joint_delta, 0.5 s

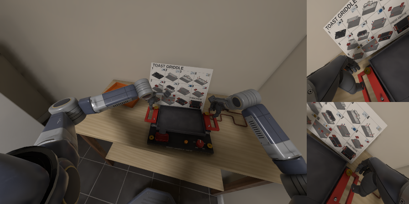R joints 47 60 -66 88 42 -78 25, 587 -237 128, -3 0 -100, 100 5 -3, 40, tips 14 20 124, 21 74 125, 4 74 125, -12 75 122, -28 77 109. L joints 35 74 -84 92 44 -78 60, 569 127 128, -3 0 -100, -100 -6 3, 40, tips 15 -19 124, 21 -74 126, 4 -75 125, -12 -75 122, -27 -77 110. Torso joints 624. Base. Camera 115 17 628, 69 15 -71, 21 -98 0

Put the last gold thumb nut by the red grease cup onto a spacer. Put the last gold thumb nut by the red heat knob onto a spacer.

R670410419784456403562500i500500500m500500500r500500500l500500500 L532478449751444362670499t499500500i500501500m500501500r499500500l500501500 T499 B500500500
